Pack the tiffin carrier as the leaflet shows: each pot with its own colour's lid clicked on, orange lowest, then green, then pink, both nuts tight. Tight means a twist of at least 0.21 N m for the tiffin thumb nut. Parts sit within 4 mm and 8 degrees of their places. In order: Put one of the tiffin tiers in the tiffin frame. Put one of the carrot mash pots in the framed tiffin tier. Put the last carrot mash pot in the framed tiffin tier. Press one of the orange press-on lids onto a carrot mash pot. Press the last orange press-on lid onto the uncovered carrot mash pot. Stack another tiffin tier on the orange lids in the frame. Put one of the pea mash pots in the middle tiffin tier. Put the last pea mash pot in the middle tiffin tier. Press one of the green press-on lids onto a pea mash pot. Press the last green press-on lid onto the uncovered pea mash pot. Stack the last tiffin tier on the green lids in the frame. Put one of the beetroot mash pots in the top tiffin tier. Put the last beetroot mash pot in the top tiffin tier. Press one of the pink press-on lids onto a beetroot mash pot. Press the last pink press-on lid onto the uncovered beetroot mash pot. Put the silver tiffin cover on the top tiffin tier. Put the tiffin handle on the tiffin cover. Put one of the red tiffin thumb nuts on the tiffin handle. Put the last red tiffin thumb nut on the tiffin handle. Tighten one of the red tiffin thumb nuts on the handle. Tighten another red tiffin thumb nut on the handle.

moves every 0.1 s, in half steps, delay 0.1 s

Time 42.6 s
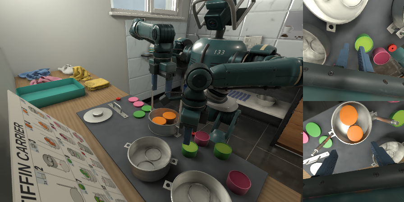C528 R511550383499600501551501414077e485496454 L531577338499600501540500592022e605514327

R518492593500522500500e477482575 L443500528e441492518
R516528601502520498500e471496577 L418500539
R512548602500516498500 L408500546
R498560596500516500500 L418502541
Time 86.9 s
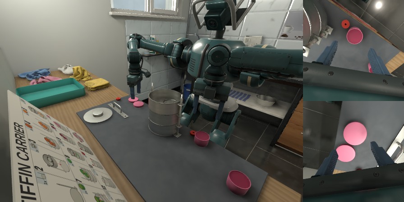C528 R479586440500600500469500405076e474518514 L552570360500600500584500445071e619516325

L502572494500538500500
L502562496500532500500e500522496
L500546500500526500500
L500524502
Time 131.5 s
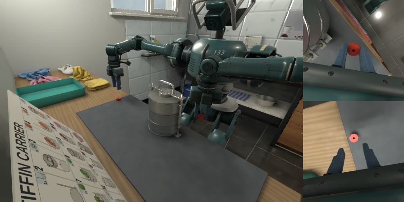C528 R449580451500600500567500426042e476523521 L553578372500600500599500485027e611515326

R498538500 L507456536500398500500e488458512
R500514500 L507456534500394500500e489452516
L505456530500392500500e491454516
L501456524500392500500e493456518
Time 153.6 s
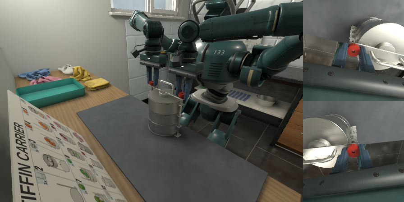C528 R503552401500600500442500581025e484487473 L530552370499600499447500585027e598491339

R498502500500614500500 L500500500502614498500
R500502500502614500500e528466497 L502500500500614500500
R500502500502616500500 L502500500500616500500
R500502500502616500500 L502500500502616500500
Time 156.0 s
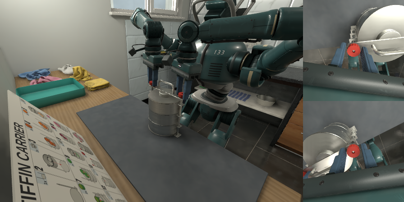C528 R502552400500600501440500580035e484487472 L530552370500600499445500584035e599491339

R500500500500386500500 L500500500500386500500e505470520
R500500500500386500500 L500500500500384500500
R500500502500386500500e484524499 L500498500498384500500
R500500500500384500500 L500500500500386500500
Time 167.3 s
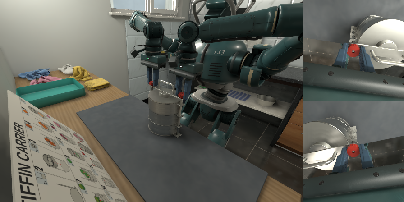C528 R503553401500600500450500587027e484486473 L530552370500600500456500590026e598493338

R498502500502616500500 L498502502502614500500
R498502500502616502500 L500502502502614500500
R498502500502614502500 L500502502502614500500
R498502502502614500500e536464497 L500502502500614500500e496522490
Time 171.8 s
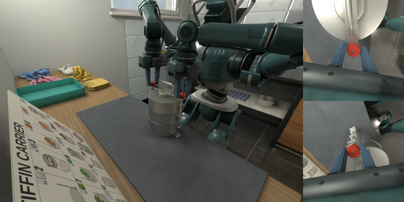C528 R502553401500600500588500547035e496474472 L530552370499600500591501542035e596502334

R500474498 L500476500e504484506
R496452502 L504452498
R487442525 L523442485
R474444547 L545444470
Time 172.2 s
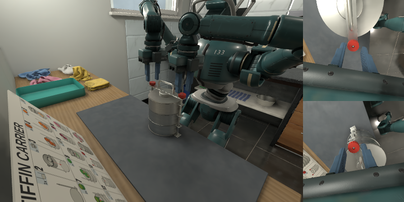C528 R501544403500600500588500547035e497473476 L532544369499600500591501542035e598499335

R465452565 L562452455
R461464574e483510579 L568464453
R465476565e475524569 L560474460
R472484547e474528549 L543482470
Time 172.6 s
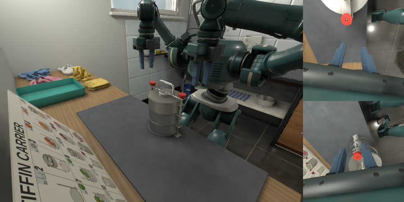C528 R494536417500600500588500547035e494474492 L545536360499600500591501542035e613499331

R483492525e483518525 L523490483
R494496508e494506506
hold
hold
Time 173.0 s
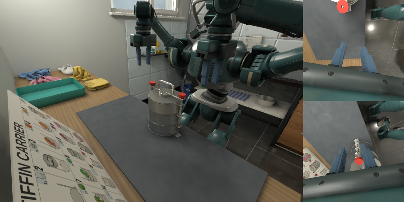C528 R492535420500600500588500547035e491477495 L548535358499600500591501542035e616499331

L500500500
hold
hold
hold
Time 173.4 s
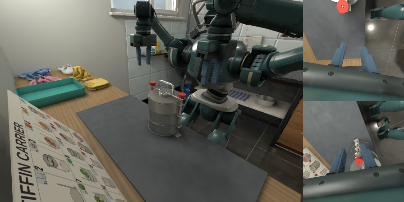C528 R492535420500600500588500547035e491477495 L548535358499600500591501542035e616499331

hold
hold
hold
hold
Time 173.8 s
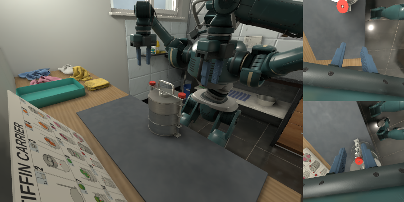C528 R492535420500600500588500547035e492477495 L548535358499600500591501542035e616499331

done
